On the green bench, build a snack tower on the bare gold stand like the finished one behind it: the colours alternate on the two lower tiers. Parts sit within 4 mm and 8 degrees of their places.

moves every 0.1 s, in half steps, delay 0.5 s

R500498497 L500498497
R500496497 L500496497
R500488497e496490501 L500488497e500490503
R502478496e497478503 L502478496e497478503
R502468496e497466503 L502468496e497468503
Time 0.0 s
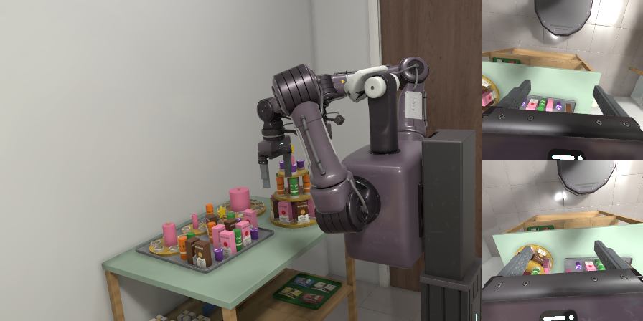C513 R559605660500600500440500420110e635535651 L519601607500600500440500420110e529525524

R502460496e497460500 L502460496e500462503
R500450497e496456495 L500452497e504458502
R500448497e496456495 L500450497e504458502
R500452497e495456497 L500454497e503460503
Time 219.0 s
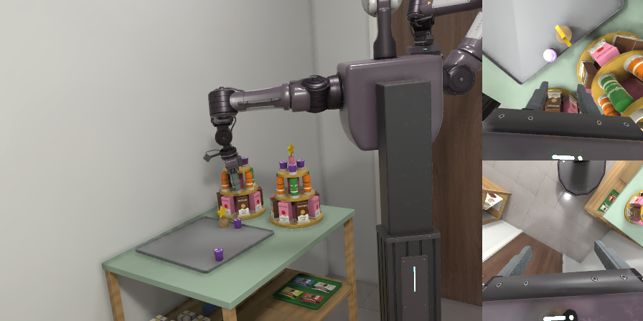C513 R673550729500600500400500499110e712482663 L484641726515599501489500599050e483545657

L481526402503496492500
L482516399503496492500
L482506397502496490500
L482500397501496492500e514494448
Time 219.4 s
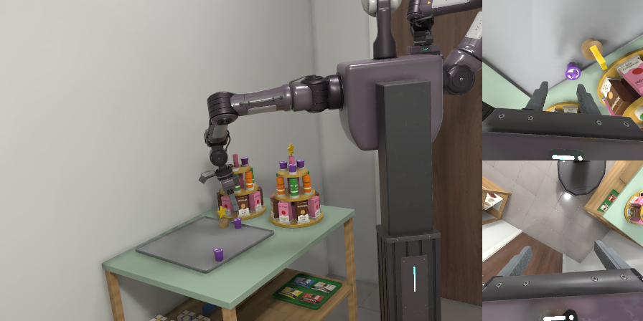C513 R673551729500600500400500499110e712482662 L480657707522598503486500599050e483547644

L480498398501496492500e513496454
L482498399502496490500e514492464
L482498399502496490500e512490474
L482498409501496492500e506494482
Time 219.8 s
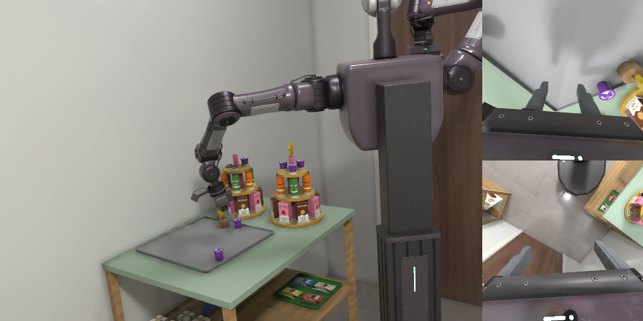C513 R672550729500600500400500499110e712482663 L476662688527596505483499599050e485546635

L485498425502498493500
L491498447502498496500
L495498464500498497500
L498498483
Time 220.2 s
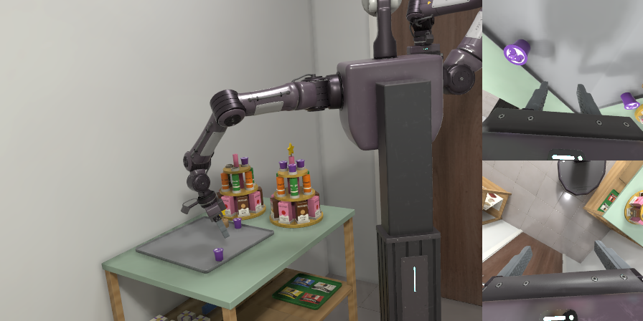C513 R673551729500600500400500499110e712482663 L471662666534594507480500598050e488544624

hold
hold
hold
hold
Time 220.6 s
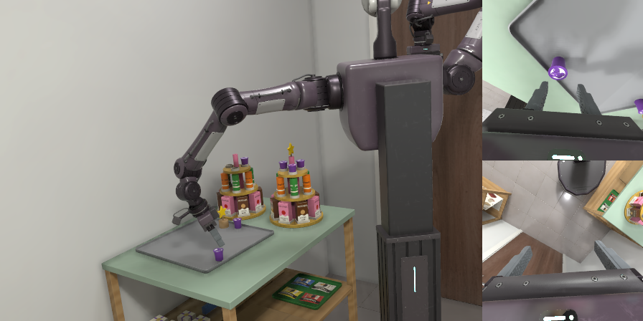C513 R672550729500600500400500499110e712482663 L467662649539591510478499597050e489542621

hold
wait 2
L502512499
L502528499
L500534500
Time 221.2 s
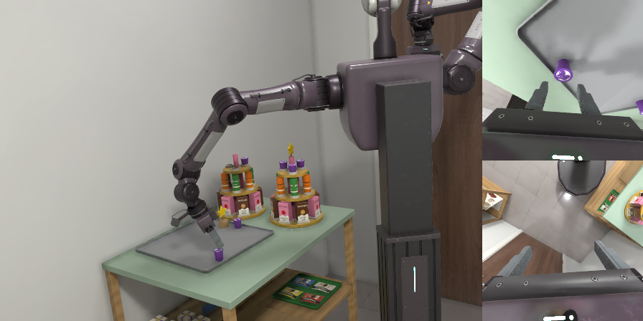C513 R672551729500600500400500499110e712482663 L467662648540591509478500597050e489542621

L499534498
L492528499498500504500e483494541
L500518500500500503482e480468560
L513508497500500497500e487480543
Le495496512
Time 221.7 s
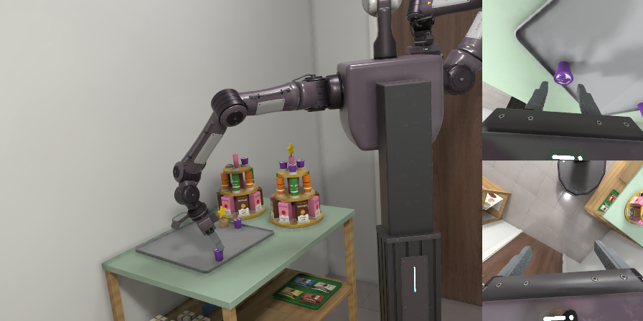C513 R673551729500600500400500499110e712482663 L467665648540591509477500597050e488544623

hold
hold
hold
L502500499
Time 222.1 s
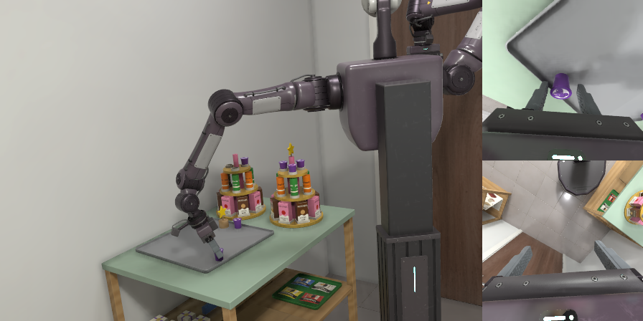C513 R672550729500600500400500499110e712482663 L467672648540591508478501597050e485543633

hold
hold
L502500499500500500496
hold
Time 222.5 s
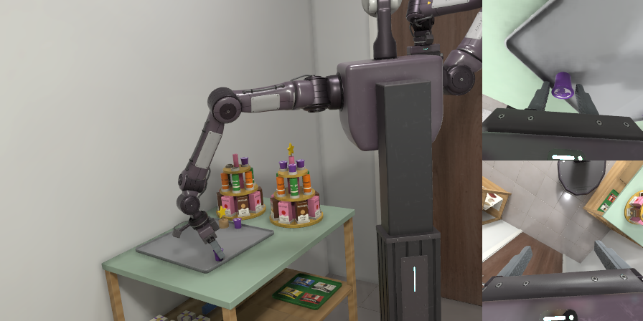C513 R673550729500600500400500499110e712482663 L467672648540591509477500597038e485543633

hold
L502478499
L502458499
L503456497
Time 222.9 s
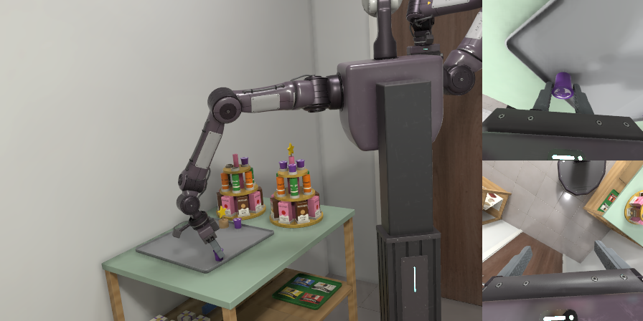C513 R673551729500600500400500499110e711482663 L467672648540591509477501597034e485543633

L504466499
L502480499
hold
hold
hold
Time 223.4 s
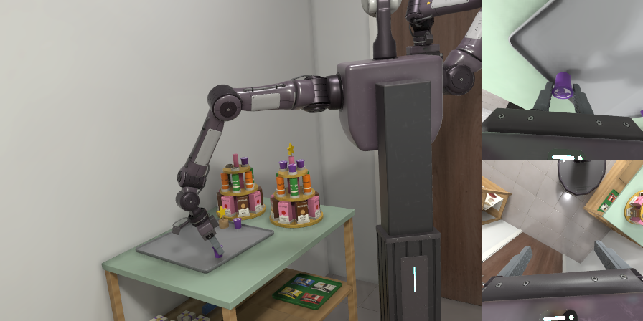C513 R672551729500600500400500499110e711482663 L467668648540591509477500597034e486539631

L506488519501498502500
L511476543501494502500
L514466565500488500500
L515458585500486500500
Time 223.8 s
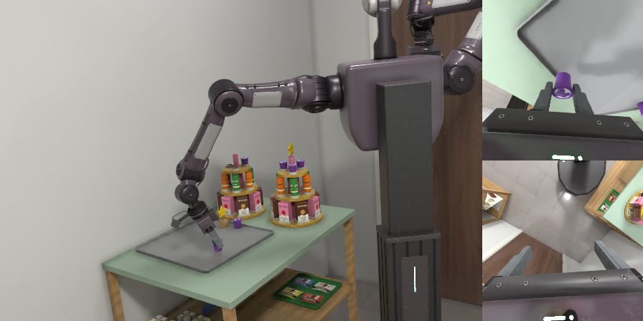C513 R673551729500600500400500499110e711482663 L467663648540591509477500597034e486536629

L516454592500486500500
L518454593502486499500
L516454592502484499500e500510497
L516454592500484500500e497512500
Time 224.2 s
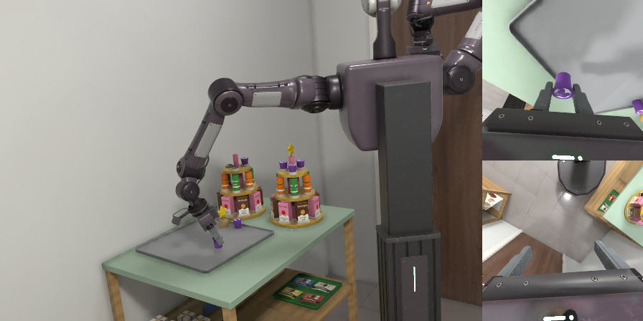C513 R672550729500600500400500499110e712482663 L468660654539591511474500597034e487534628

L515454593500486500500
L518454593502486499500
L518454593500486500500
L518452593500484500500
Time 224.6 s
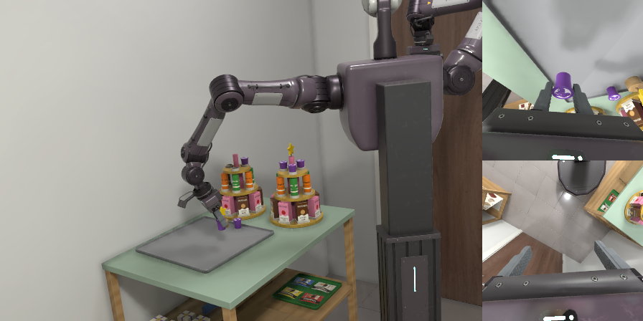C513 R673551729500600500400500499110e711482663 L471652672538591514465500594034e488533627

L518454593500484500500
L516454592502486499500
L515454590500486500500
L515452593501486502500
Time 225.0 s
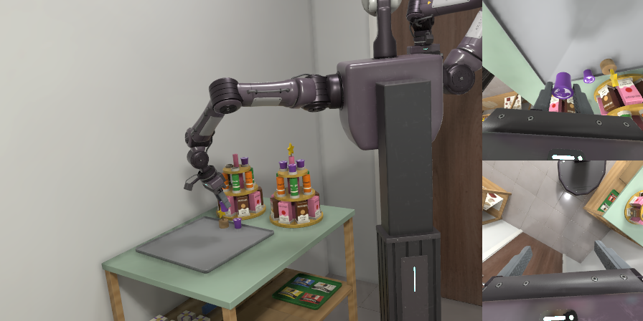C513 R673551729500600500400500499110e712481663 L474642693536591519454500589034e487535629

L516452595501486502500
L518454593500484500500
L516454592500484500500
L515454590503486500500
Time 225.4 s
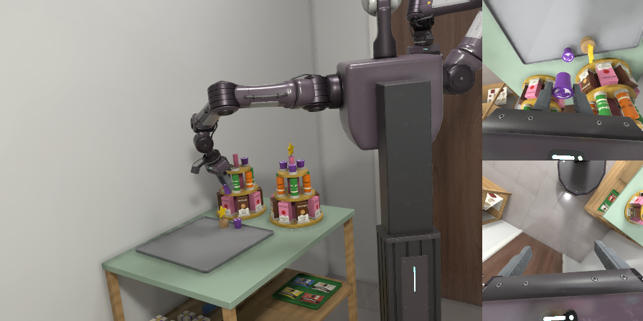C513 R673551729500600500400500499110e712481663 L478631717534591523443500582034e484539638

L515460585503486500500
L513470573500488500500
L511490552500492500500
L509512532501494502500
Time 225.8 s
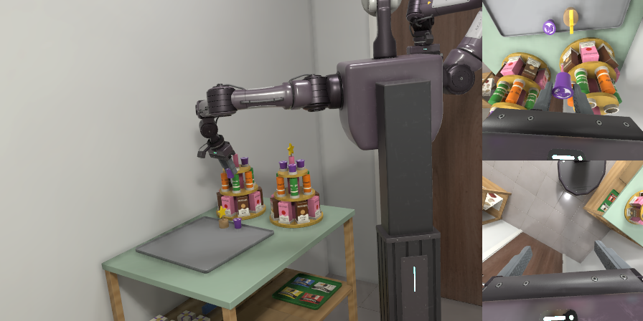C513 R672551729500600500400500499110e712481663 L481622735531591526435500576034e483541648

L505522515
L502522499
L502512496
hold
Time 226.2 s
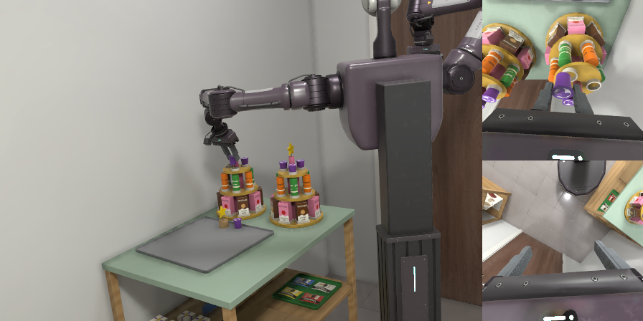C513 R673551729500600500400500499110e712481662 L484614756528591530427500568034e483545664

hold
hold
L502500499
L502502499
